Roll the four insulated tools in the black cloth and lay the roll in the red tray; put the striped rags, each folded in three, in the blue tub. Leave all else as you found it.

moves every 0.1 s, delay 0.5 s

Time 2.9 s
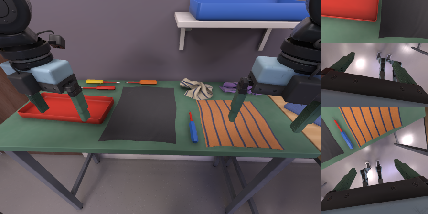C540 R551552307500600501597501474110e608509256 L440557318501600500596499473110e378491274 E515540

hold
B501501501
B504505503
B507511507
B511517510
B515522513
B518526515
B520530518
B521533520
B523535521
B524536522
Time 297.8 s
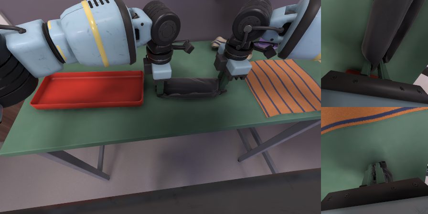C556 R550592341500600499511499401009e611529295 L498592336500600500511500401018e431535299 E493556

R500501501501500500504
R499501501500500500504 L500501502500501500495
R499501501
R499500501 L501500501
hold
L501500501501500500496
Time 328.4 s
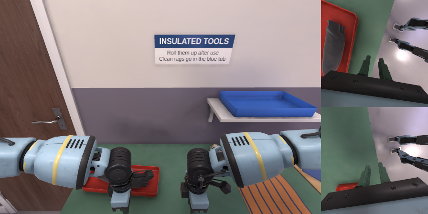C530 R525632323500600500502500400024e593545305 L469632324501600500502500400024e398551305 E500531

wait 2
B500498500
B501496500
B502493500
R501500500 B502489500
B502486500
L501500500500500501500 B503484500
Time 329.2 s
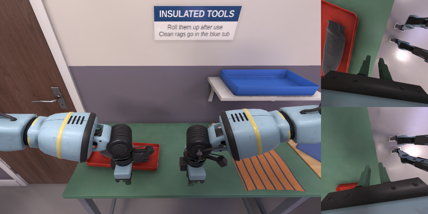C535 R525631324500600500502500400024e593544306 L469631325501600500502500400024e398549306 E500536

B503481499
B504478499
B504476500
B505474500
B505472500
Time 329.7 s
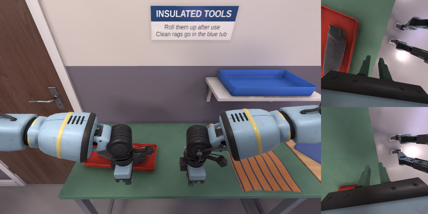C535 R525631324500600500502500400024e593544306 L469631325501600500502500400024e399549306 E500536

B506470499
B506468499
B506466500
B506464500
B506463499
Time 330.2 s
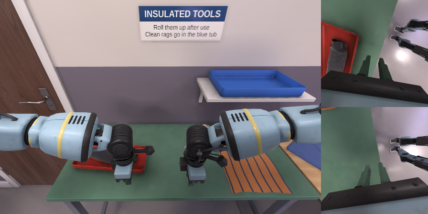C535 R525631324500600500502500400024e593544306 L469631325500600500502500400024e399549307 E500536

B507462499
B507462500
L500500500 B507461500
B507460499
B507460499
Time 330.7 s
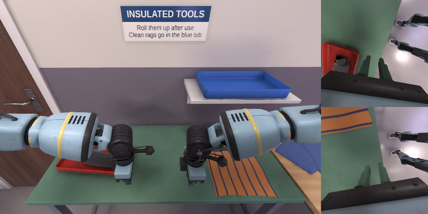C535 R525631324500600500502500400024e593544306 L469631325500600500502500400024e399549307 E500536

B507460499
B507461500
B507461500
B507462500
B507463499
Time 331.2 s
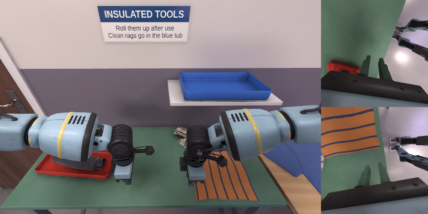C535 R525631324500600500502500400024e593544306 L469631325500600500502500400024e399549307 E500536

B507464499
B506465499
B506467500
B506469500
B505471500
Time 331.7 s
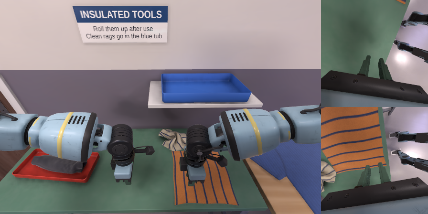C535 R525631324500600500502500400024e593544306 L469631325500600500502500400024e399549307 E500536

B505473499
B504475499
B504477500
B504479500
B503482500
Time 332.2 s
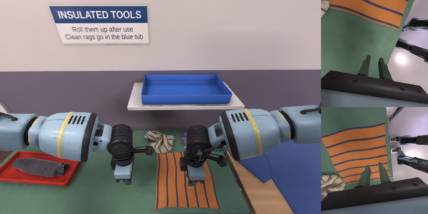C535 R525631324500600500502500400024e592544306 L469631325500600500502500400024e399549307 E500536

B502485500
B502488500
B502491500
B501495500
B501497500
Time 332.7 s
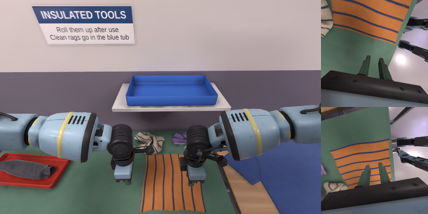C535 R525631324500600500502500400024e592544306 L469631325500600500502500400024e399549307 E500536

hold
hold
R500501499 L500501499
R501503496 L502503495
R503507491 L504507490
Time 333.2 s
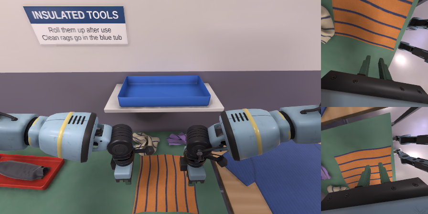C535 R525631324500600500502500400024e592544306 L469631325500600500502500400024e398549306 E500536

R505512483 L507513483
R506517477 L510518476500499500500
R507520474500499500500 L511520472
R507521473 L511521473
R506524477 L509524477
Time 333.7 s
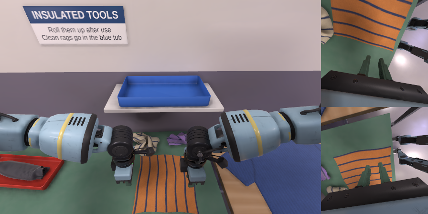C535 R525632323500600500502500400024e593544306 L469632323500600500502500400024e399550307 E500536

R505526482 L508526482
R504523489 L505522489e508513501
R502516496 L502516495e506507501
R501508499 L501508499e502504500
Le500502499
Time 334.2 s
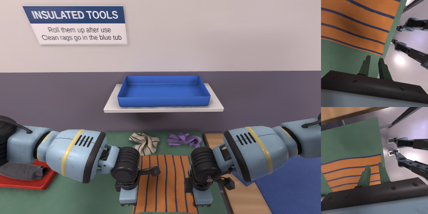C535 R528642310500600500503500400024e596549305 L474642310500600500503500400024e403556308 E500536

hold
hold
R500502500 L500503500
R499504500 L500504500
R499507500 L500507500
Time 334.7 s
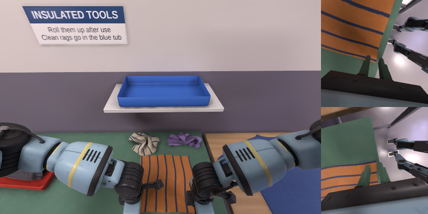C535 R530650306500600500503500400024e596556304 L476650306500600500503500400024e406563308 E500536

R500509500 L500508500
R500507501 L500507500
R500504501e497500502 L500505500
R500502500
hold
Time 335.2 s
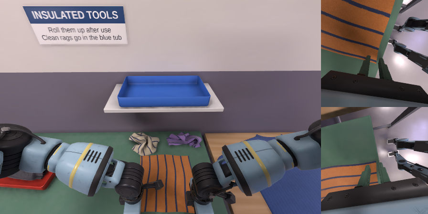C535 R529652306500600500503500400024e596557304 L476652306500600500503500400024e406564308 E500536

L500503500500500500500
hold
hold
R500502501500500500496 L500503500500500500496
R500502500500500500492 L500502500500500500492
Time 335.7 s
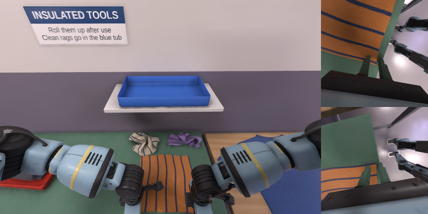C535 R529654307500600500503500400024e595558304 L476654306500600500503500400024e407565308 E500536

hold
R500502498
L500502498499500500500
R500502498499500500496 L500502498499500500495
hold
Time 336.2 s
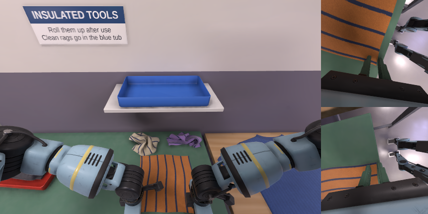C535 R529654307500600501503501400016e595558304 L476654307500600501503501400017e407565307 E500536

R500502498
hold
R500502498499500500493 L500502499499500500493
R500502498499500500493 L500502499499500500493
L500502500500500500495
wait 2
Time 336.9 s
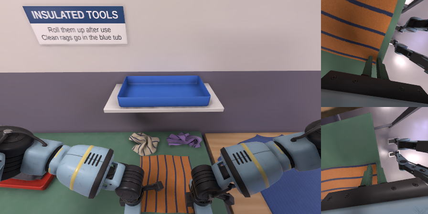C535 R529654307500600501503501400013e595558304 L476654306500600501503501400013e407565307 E500536

hold
hold
hold
hold
hold
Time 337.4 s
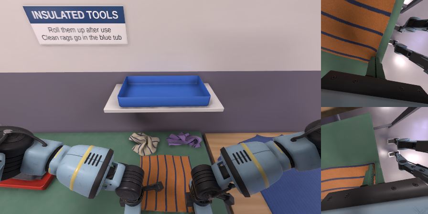C535 R529654307500600500503500400006e595558304 L476654306500600500503500400001e407565307 E500536

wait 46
R500496500 L500495502
R500487502 L500487503
R500475505 L500474505
R500465506500500500495 L500465507e496475502
R499460510 L500461510
R500461515 L501460514
R500463517 L500462516
R499464517e503476498 L500464517
R499472513e501481499 L500473513
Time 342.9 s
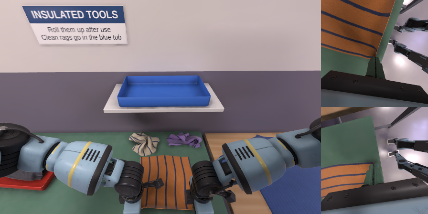C535 R529648307500600500503500400002e596554304 L476648307500600500503500400001e406562307 E500536

R500482508e501489499 L500482508
R500492504e501496499 L500491504499499500500
R500497502e500498499
L500501501500500500500
hold
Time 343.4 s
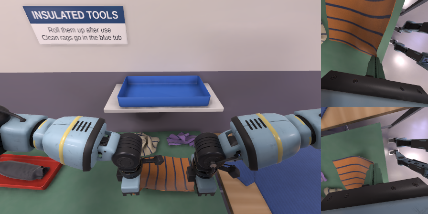C535 R529627315500600500503500400002e599541303 L476627315500600501503501400001e403549308 E500536

hold
hold
R500497502 L500496501
R500493503501500500500 L500492503
R500487505 L500486505501500500500
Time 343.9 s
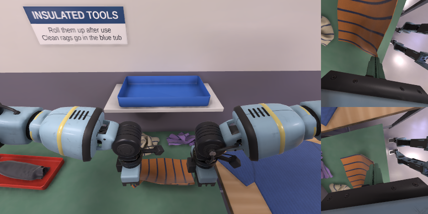C535 R529622318500600500503500400002e599538303 L476622317500600500503500400001e403546308 E500536

R500481507501500500500 L500482507502500500500
R499474510502500500500 L499475509502500500500
R499470511503500500500 L499469512502500500500e498480498
R499467512503500500500 L500465513502500500500
R500464513503500500500 L500464513503500500500
R500462514503500500500e501479494 L499463513503500500500
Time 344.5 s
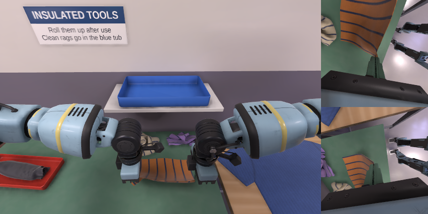C535 R529619319500600501503501400002e599536302 L476619319500600501503501400001e403544308 E500536

R500462513503500500500e500478494 L499462513503500500500
R499462511504500500500 L499461511504500500500
R499462509505500500500 L499461509505500500500
R499461507506500500500 L500460507506500500500e500477493
R499461506507500500500 L500461506506500500500e501476493
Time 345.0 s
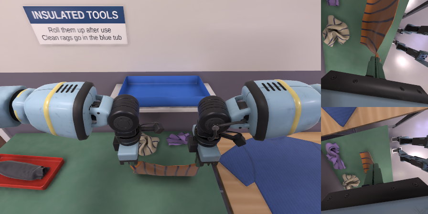C535 R529602325500600506503506400002e600528300 L476602325500600506503506400001e402535307 E500536

R499460505507500500500 L500460505507500500500
R500462504507500500500 L499461504507500500500
R499460505508500500500e499480489 L499460504508500501500
R499461505507500500500e498480489 L499460504507499501500
R499461504507500500500 L500460504507500500500
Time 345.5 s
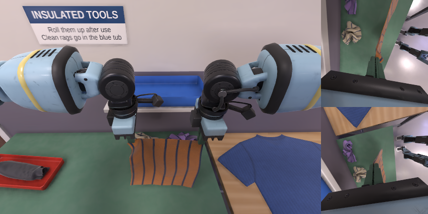C535 R529581330500599514503514401002e601517296 L476581330500599514503514401001e401524304 E500536

R499461505507500500500 L500461505507500500500
R499460506508500500500 L499461506508500500500
R500461507509500500500 L499461506508500500500
R500461508509500500500 L499461507508500500500e502482490
R500461509509500500500e495484490 L500461508509500500500e505481490
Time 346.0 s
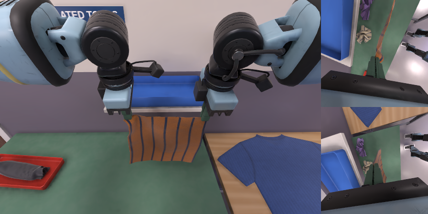C535 R528559333500596527503527404002e601507291 L475559333500596528503528404001e401512300 E500536

R500462510509500500500 L500461509509500500500
R499461510510500500500 L499461510510500500500
R499462511510500500500 L499462511510500500500
R500462511510500500500 L500462511510500501500
R500461511510500500500 L500461511510499501500e506485490
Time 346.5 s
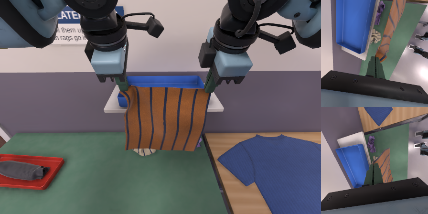C535 R528538336500591541503541409002e600500286 L475538336500591541503541409001e402503295 E500536

R500461512510500500500 L500462511510500500500
R500463515510500500500 L500464514510500500500
R499466520510500500500e492491495 L499467520510500500500
R499474528509500500500 L499474528509500500500
R499481533508500500500 L499481533507500500500
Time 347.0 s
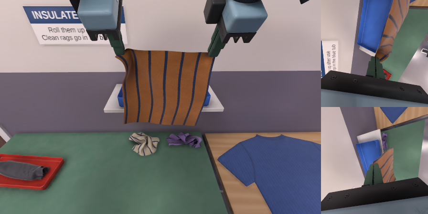C535 R528517342500583556503556417002e597493282 L475517342500582557503557418001e405496291 E500536

R500491539507500500500 L499491538506500500500
R500495540506500500500 L499496540506500500500
R500498541505500500500 L499499541505499500500e512505508
R499499540505500500500 L499500540504500500500
R499503539504500500500 L499502539504500500500
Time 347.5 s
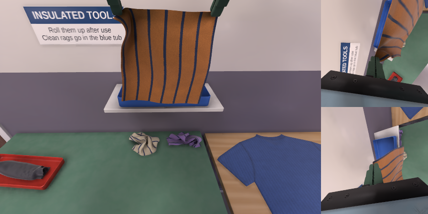C535 R528498352500571570503570429002e592488281 L475498351500571570503570429001e409491289 E500536

R499504539504500500500 L499505539504500500500
R500511539e483510513 L499511538
R500515537502500500500e484511513 L499516537502500500500
R499516533 L500517534
R499519531 L500520530
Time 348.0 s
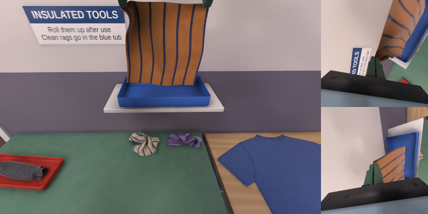C535 R528495372500565576503576435002e584491287 L475495372500565576503576435001e417493293 E500536

R500514525 L500515524
R500511519 L499512519
R499509513 L500509513
R500506508 L500506508
R500502504 L500502504
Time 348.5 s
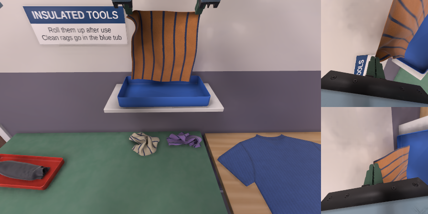C535 R528502393500562578503578438002e574497296 L475501393500562579503579438001e426500300 E500536

hold
hold
hold
hold
hold
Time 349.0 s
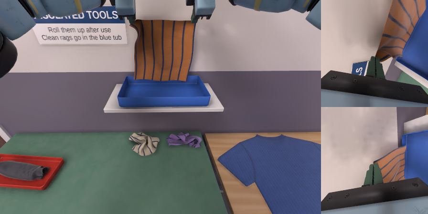C535 R528507402500562579503579438002e568502300 L475507402500561579503579439001e432505303 E500536

hold
R500500500
L500500500
hold
hold
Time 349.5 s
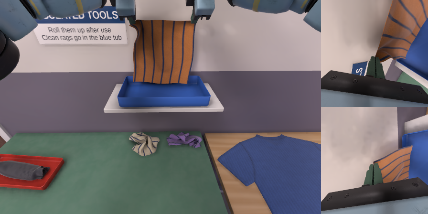C535 R528507403500562579503579438002e568502300 L475507403500561579503579439001e432505303 E500536

hold
hold
hold
hold
hold
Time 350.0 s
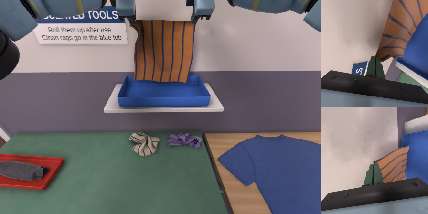C535 R528507403500562579503579438002e568502300 L475507403500561579503579439001e432505303 E500536

hold
hold
hold
hold
hold
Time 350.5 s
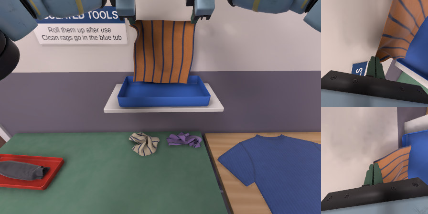C535 R528508403500562579503579438002e568502300 L475507403500561579503579439001e432505303 E500536

R500502500 L500502500
R500504499 L500505499
R500507498 L500509498
R500509496 L500512496
R501511494499500500500 L500513495499500500500
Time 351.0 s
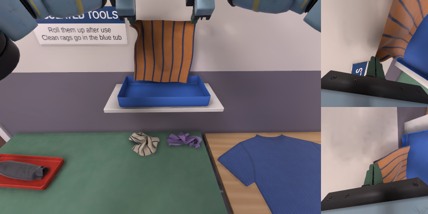C535 R528508403500562579503579438002e568502300 L475507403500561579503579439001e432505303 E500536

R501511493 L500512493e490499499
R500511491499500500500 L500511491499500500500
R500511490498500500500 L499510490499500500500
R500511489 L500511490
R501510489 L500509489499500500500
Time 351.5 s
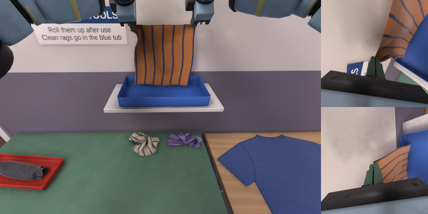C535 R528511401500562579503579438002e571503300 L475512401500561579503579439001e428506304 E500536

R501509489 L500508489
R501509488499500500500 L500508489499500500500
R500509488 L500510489
R500510489499500500500 L500510489498500500500
R500511489498500500500 L500510489
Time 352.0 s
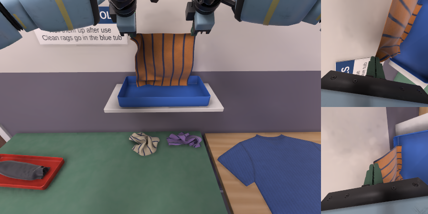C535 R528517396500563577503577437002e577503299 L475518396500563578503578437001e422507304 E500536

R501510489 L500509489
R500510489499500500500 L501510489499500500500
R500510489499500500500 L501510489498500500500
R501511490498500500500 L500510489
R500511490 L500510490499500500500
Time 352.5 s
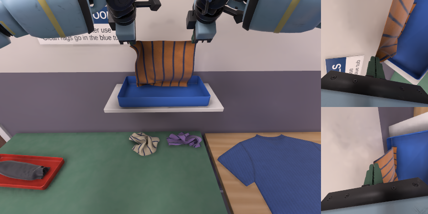C535 R528522390500564577503577436002e583503297 L475523390500565576503576435001e417507303 E500536

R500512492498500500500 L500512492498500500500e496499499
R500512494498500500500e504501499 L500512494
R500510496e502499499 L500509496499500500500
R500504498 L500505498499500500500
R500503499499500500500
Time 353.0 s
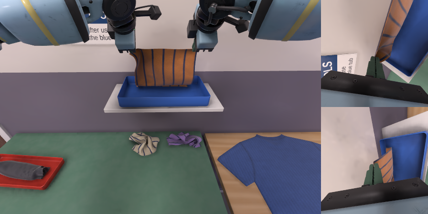C535 R528528384500566575503575434002e587504296 L475529384500566575503575434001e412508302 E500536

hold
R500500500 L500500500
hold
hold
hold
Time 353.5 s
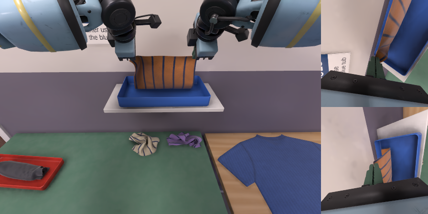C535 R528532381500568573503573432002e589504295 L475533381500568573503573432001e410509301 E500536

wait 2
R500500502 L500500502
R500501505 L500501505
R500503509 L500503509
R500504512 L500504512
R500505514 L500505514
R500505514 L500506513
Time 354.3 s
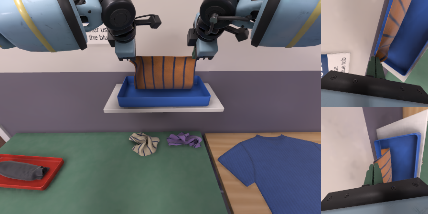C535 R528532381500568573503573432002e589504295 L475533381500568573503573432001e410509302 E500536

R500506513501500500500 L500506512
R500506512 L499506512
R500507513 L499507513
R500506513 L500507513
R499507513 L500508513
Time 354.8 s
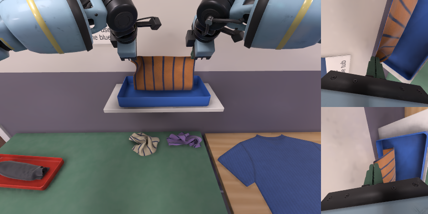C535 R528534387500569573503573431002e587506297 L475535387500568573503573432001e413510303 E500536

R500508512 L500508512
R500509512 L499509512
R500509511500500500500 L499509511
R499509511 L500510511499500500500
R500509511499500500500 L500509510
